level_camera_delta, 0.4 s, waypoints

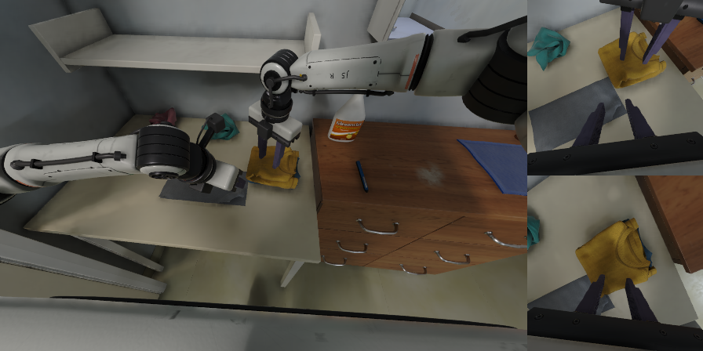R 18 394 379, -5 99 10, 75 10 -65, 45. L -86 394 295, 19 87 46, 92 0 -39, 45. Base. Head 3 52. Camera 1310, 0 78 62, 100 0 0

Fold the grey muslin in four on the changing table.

L500500500 B516500499 E500500
